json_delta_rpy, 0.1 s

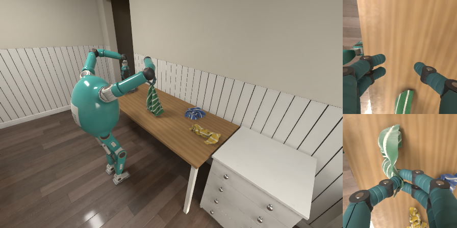R 477 -168 1161, 20 1 -98, 97 -10 20, 0, tips 0 -6 144, 12 7 145, -12 7 146. L 458 296 1109, 1 -1 -100, 100 -1 1, 45, tips 0 31 146, 12 -31 147, -12 -30 146. Base. Camera -407 -1263 1666, 63 58 -52, 70 -72 5

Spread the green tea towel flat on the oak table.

{"right": {"position": {"x": 1.6, "y": 5.2, "z": 14.3}, "rotation": {"roll": 0.3, "pitch": -0.8, "yaw": -1.2}}, "left": {"grip": 0.35}}
